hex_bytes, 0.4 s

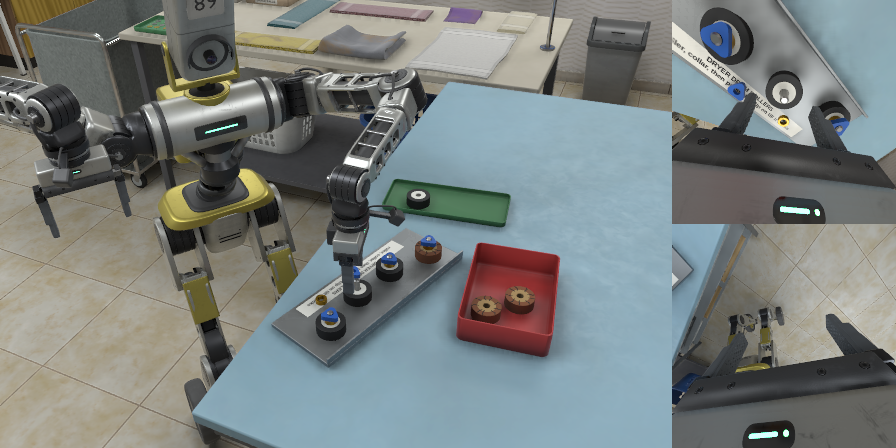R -452 610 885, 0 100 0, -89 0 -45, 110. L -4 806 945, 0 100 0, -22 0 -97, 74. Base. Camera 891, -3 59 81, 100 5 0

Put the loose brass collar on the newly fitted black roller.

8008008008008008000005148A28EF7F77FF82EA32800800800
